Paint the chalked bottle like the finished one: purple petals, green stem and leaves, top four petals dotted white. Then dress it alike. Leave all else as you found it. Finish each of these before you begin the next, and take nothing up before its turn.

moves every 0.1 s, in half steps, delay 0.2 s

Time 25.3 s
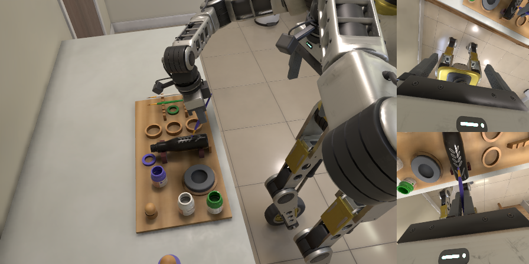C548 R494655401522597504487499599007e508607466 L548602364500600500472500596110e539559293

R497510497
R498508496
R497504495
R494504492
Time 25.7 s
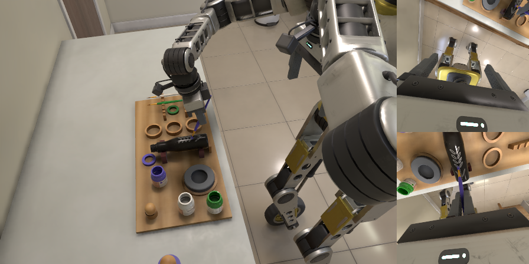C548 R494656400522597504487499599007e507607466 L548602364500600500472500596110e539559293

R492506494
R492506494
R494506492
R495502493
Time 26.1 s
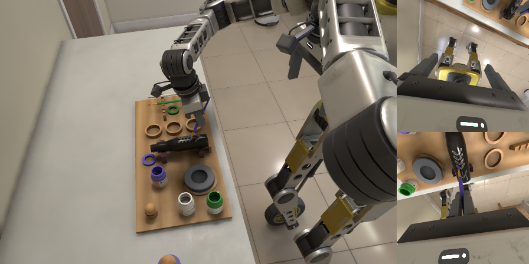C548 R493656399522597504487499599007e507607464 L548602364500600500472500596110e539559293

R497496497
R496492507
R496494515
R497500513
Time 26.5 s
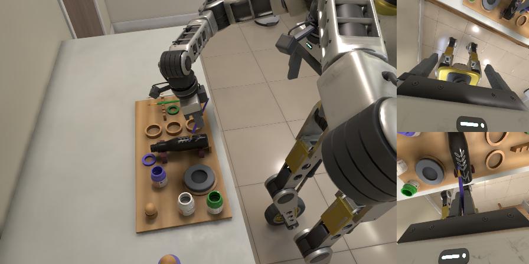C548 R492656399522598504487499599007e506607464 L548603363500600500472500596110e539559293

R497506503
R497506497
R495504493
R494504492
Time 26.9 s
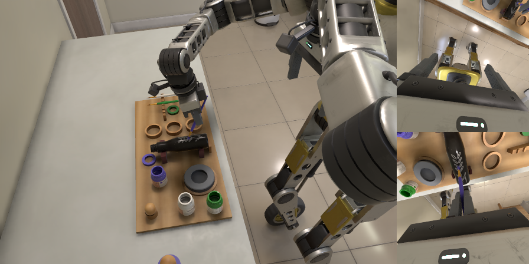C548 R491656400522597504487499599007e507607465 L548602364500600500472500596110e539559293

R494506492
R494506492
R494506492
R495502493
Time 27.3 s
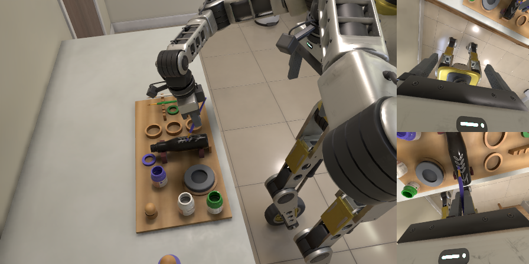C548 R490656399522597504487499599007e506607463 L548602364500600500472500596110e539559293

R497496497
R496492507
R497494516
R498500512
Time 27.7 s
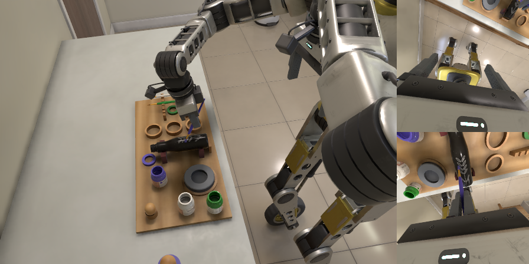C548 R489656399522598504487499599007e506607463 L548602363500600500472500596110e539559293

R497506503
R495506496
R495504493
R495504493
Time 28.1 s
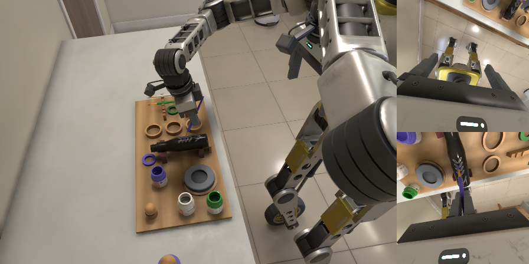C548 R489656400522597504487499599007e506607463 L548602364500600500472500596110e539559293

R494504492
R494506492
R494506492
R495502493
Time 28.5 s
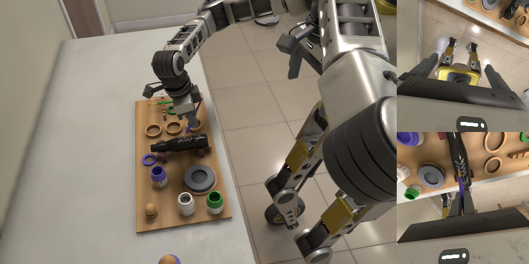C548 R487656398522597504487499599007e506607462 L548602364500600500472500596110e539559293

R497496497
R496492507
R494492516
R497500513
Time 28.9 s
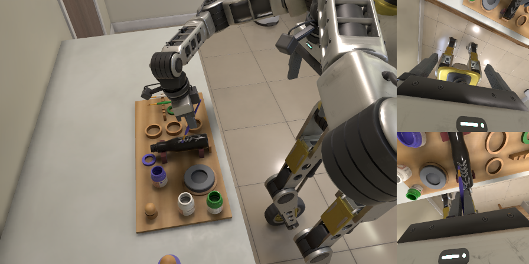C548 R487656399522598504487499599007e505607461 L548602363500600500472500596110e539559293

R497506503
R497508497
R495504493
R494504492
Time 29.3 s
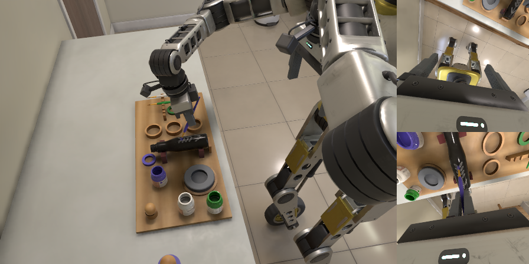C548 R486656400522597504487499599007e506607462 L548602364500600500472500596110e539559293

R494506492
R494506492
R494506492
R495502493
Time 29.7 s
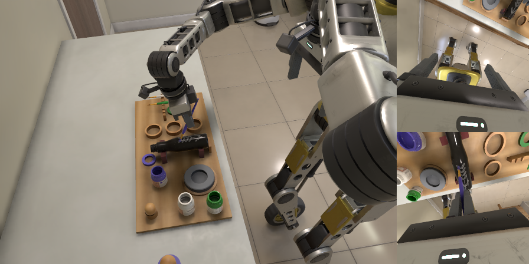C548 R485656398522597504487499599007e505607460 L548602364500600500472500596110e539559293

R499496494
R499488494
R501486493
hold
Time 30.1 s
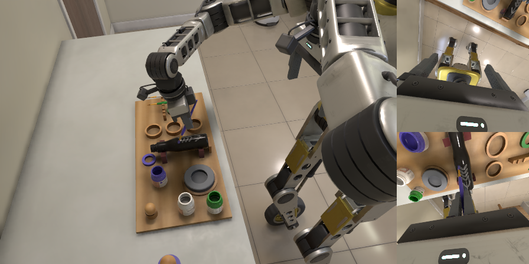C548 R484655397522598504487499599007e504606459 L548603364500600500472500596110e539559293

hold
hold
R503500515
R504500527497500500500
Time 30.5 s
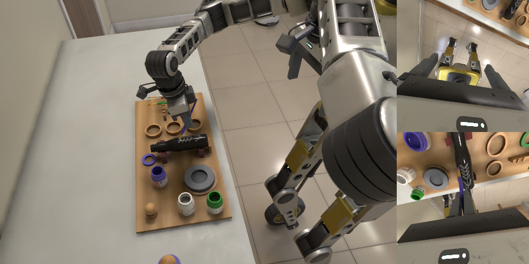C548 R484654396522597504487499599007e504606459 L548602364500600500472500596110e539559293

R503504528
R501510524
R500512513
R499510504
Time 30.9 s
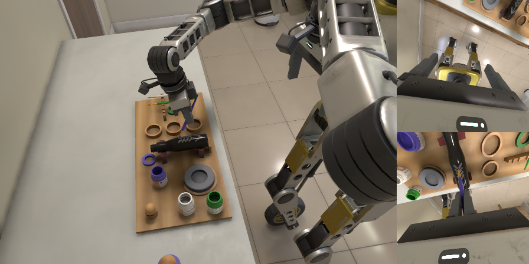C548 R485655402522598502487500599007e506606464 L548602364500600500472500596110e539559293

R496508502
R495506503
R495506503
R495504503
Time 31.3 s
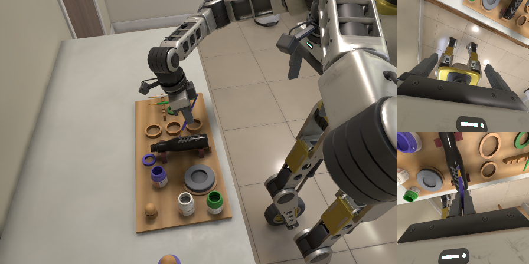C548 R484657403522598502487500599007e507606465 L548602364500600500472500596110e539559293

R495500503
R496496505
R498490506
R501486506
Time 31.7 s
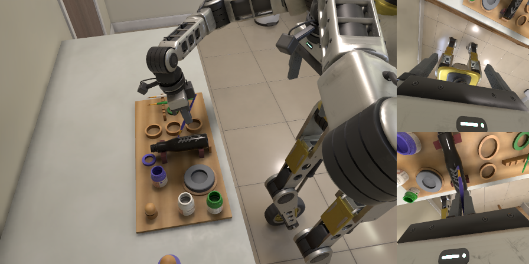C548 R483656404522598503487500599007e507606465 L548603363500600500472500596110e539559293

hold
R499498502
hold
R500500500
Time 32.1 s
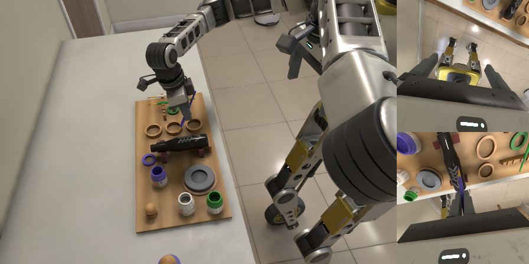C548 R483655404522598503487500599007e507605466 L548602364500600500472500596110e539559293

R500498500
R498488506499500504500
R493480512498500512500
R485494524496500523500e513484537
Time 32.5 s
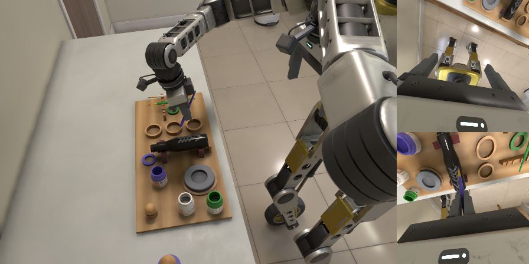C548 R483653405519598502487501599007e507605466 L548602363500600500472500596110e539559293

R482514534497502532500
R480522540495500535500
R480524540495500537500
R477524540495500537500
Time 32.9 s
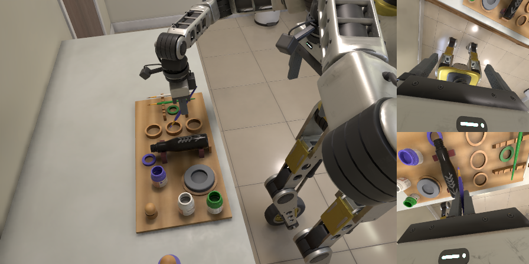C548 R479655412499600499487501599007e512603476 L548602364500600500472500596110e539560293

R477522540496500536500
R478522542496500536500
R480520540495500537500
R478518539495500537500
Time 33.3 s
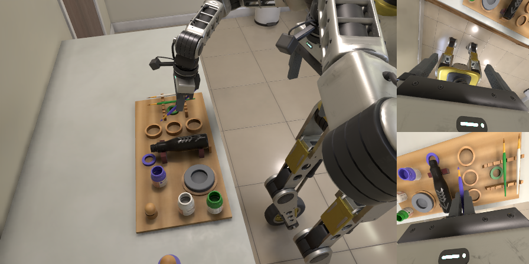C548 R474660421471596496487500599007e521601488 L548602364500600500472500596110e539560293

R478520539495500537500
R480520540495500537500
R478516542496500536500
R478516542496500536500
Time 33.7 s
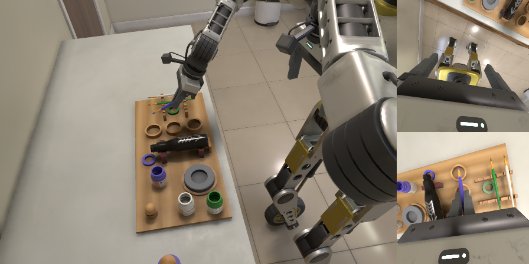C548 R470664429446584492487500599007e531599496 L548602364500600500472500596110e539560293

R480518543495500537500
R481526542495500537500
R483536536497500534500
R489554522498500522500
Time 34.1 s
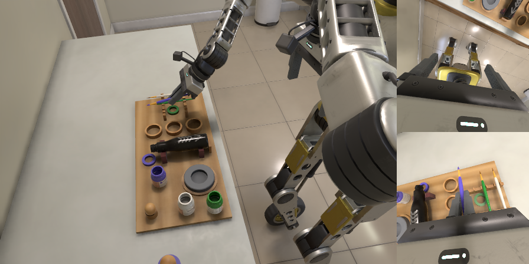C548 R465669439425566490487500599007e537598500 L548602364500600500472500596110e539560293

R496566507500500510500
R499556502
R500536500
R499518502500500500500
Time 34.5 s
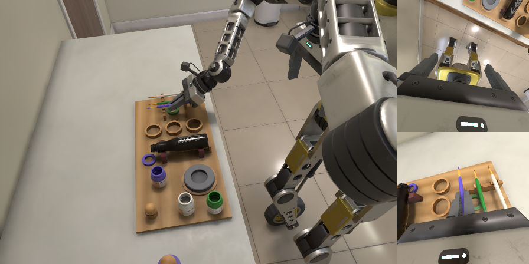C548 R464682441419557489487500599007e538606497 L548602364500600500472500596110e539560293

R500504500500500500517
hold
hold
hold
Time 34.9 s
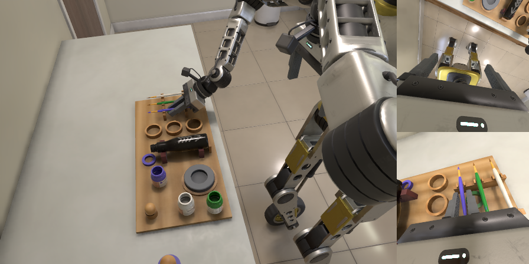C548 R464684442419557489487500599024e538608496 L548602364500600500472500596110e539560293

hold
hold
hold
R500484500
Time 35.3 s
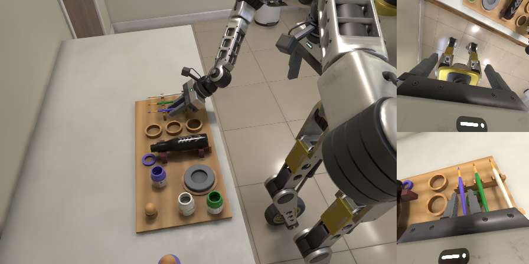C548 R464684442419557489487500599024e538608497 L548602364500600500472500596110e539560293

R499466504
R495460527
R493468549
R493498546
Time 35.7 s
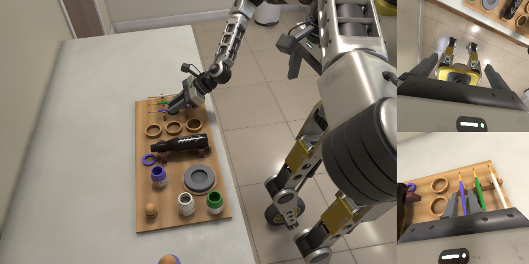C548 R464678444419557489487499599024e539603499 L548603363500600500472500596110e539560293

R496528533
R496540517
R498538506
R501522498
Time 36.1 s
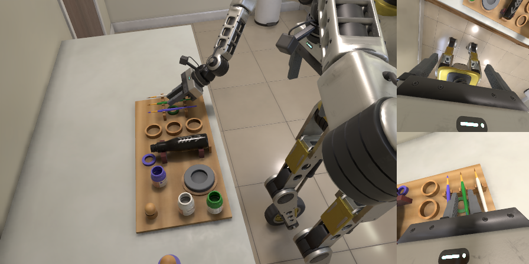C548 R462681452419557489487500599024e540602500 L548603364500600500472500596110e539560293

R501506498
hold
R500500500498500499476
hold
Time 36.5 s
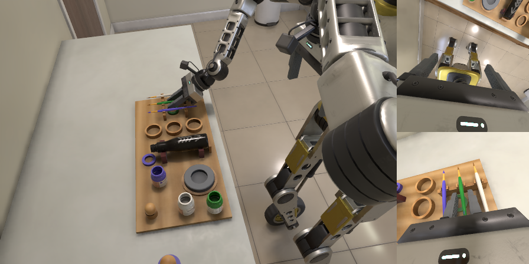C548 R463684452419557489487500599024e540604499 L548602364500600500472500596110e539560293

R499500502
hold
hold
hold
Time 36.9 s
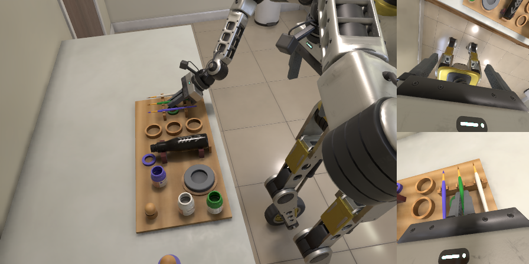C548 R462684452419558489487500599007e540603499 L548602364500600500472500596110e539560293

R500480500
R503458497
R507434485501502496500
R513422469502502488500
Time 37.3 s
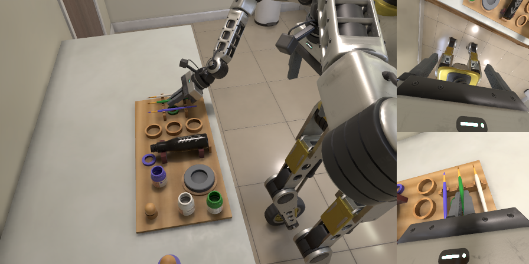C548 R463678451419558489487500599007e540600501 L548603364500600500472500596110e539560293

R523436444504500480500
R534456422503500471500
R540468411503500468500
R543472408504500467500
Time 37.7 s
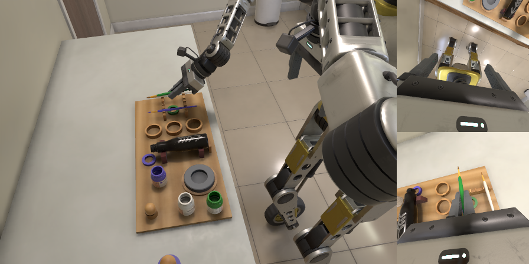C548 R468666440428569491488500599007e539595501 L548603364500600500472500596110e539560293

R544472409504500467500e443532456
R544472409504498467500
R544476409505498465500
R544478406505500465500
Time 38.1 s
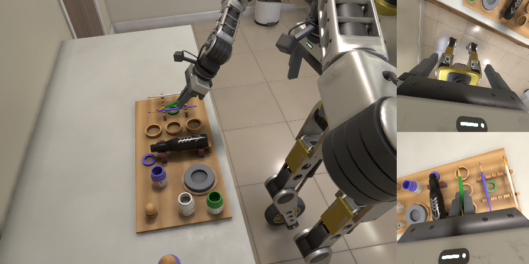C548 R478659417450586493487500599007e527602492 L548602364500600500472500596110e539559293

R544480406505502465500
R544484406504502467500
R545488408504500467500
R547490406504500464500
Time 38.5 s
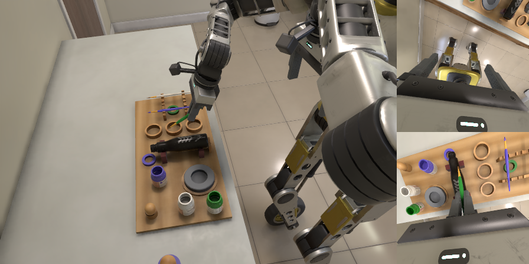C548 R487655399470595497487500599007e513610472 L548603363500600500472500596110e539559293

R546494403504500464500
R546496403504500467500e465490398
R546498403504500467500e466468404
R545498405503500466500e480480402
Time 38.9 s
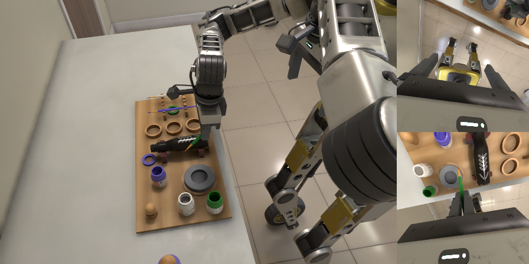C548 R498653378497600500487499599007e504612449 L548602364500600500472500596110e539559293

R547500406503500466500e497500401
R543500411503500468500e505504403
R533498429503500474500e506494424
R524498452501500483500e501484452
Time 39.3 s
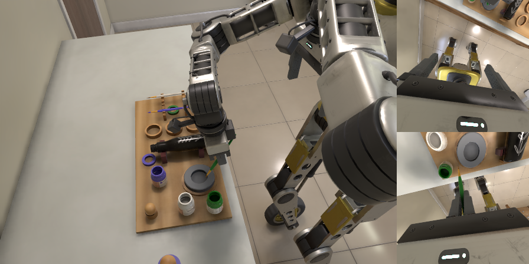C548 R508653358522597504487499599007e502609427 L548603364500600500472500596110e539559293

R512498476499500492500
R504500493
hold
hold
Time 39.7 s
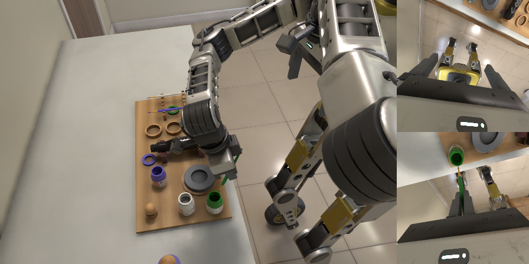C548 R511653351530595504486500599007e502607420 L548602364500600500472500596110e539559293

R494512501501500506500
R490524500501500508500
R488536498
R485546496
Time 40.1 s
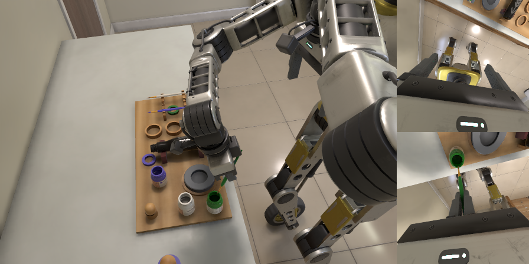C548 R510655351527596505486499599007e502608420 L548602364500600500472500596110e539559293

R486548498
R486540498
R492524501
R497508500
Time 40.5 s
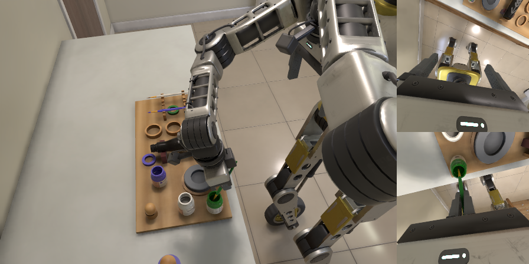C548 R507665350527596505486499599007e504611419 L548602364500600500472500596110e539559293

hold
hold
hold
R501496498
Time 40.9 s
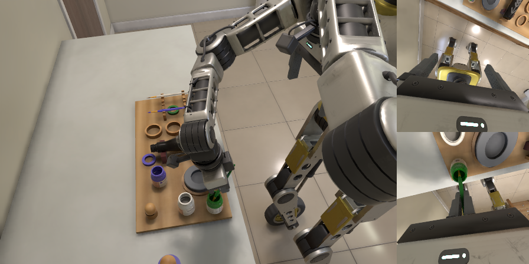C548 R506666350527596505486499599007e504612419 L548603364500600500472500596110e539559293

R506482499
R512466502
R517448504
R518438510
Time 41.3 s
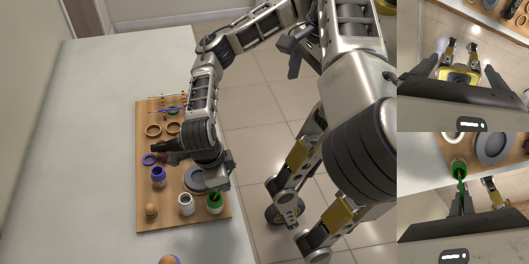C548 R508662350527596504486499599007e504610419 L548602363500600500472500596110e539559293

R510448532
R501464558499500502500
R490484580500500503500e489492582
R485498594500500503500
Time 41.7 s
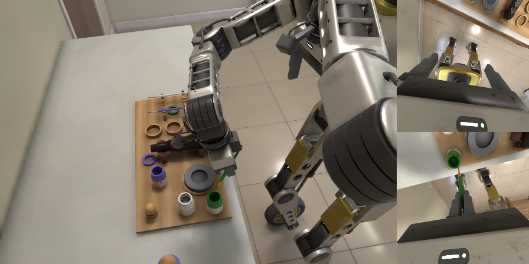C548 R510651357526597504486500599007e501608427 L548603363500600500472500596110e539560293

R482504597500500503500
R480504596500500503500
R480504596500500503500
R480504596500500503500
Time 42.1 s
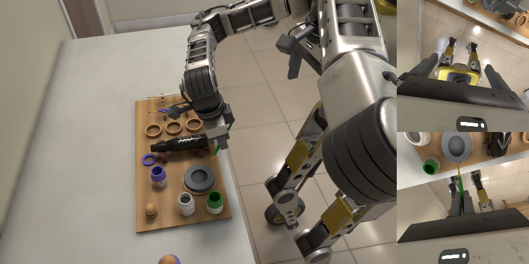C548 R506651378523597503487500599007e501607448 L548603364500600500472500596110e539559293

R480504596500500503500
R482504587500500503500
R489512561
R493522533502500501500
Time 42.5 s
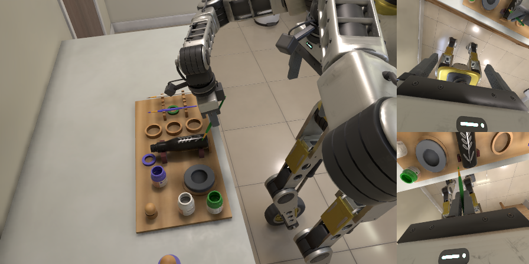C548 R502652399521598503487500599007e507604467 L548603364500600500472500596110e539559293

R497516513
hold
R500500500
hold
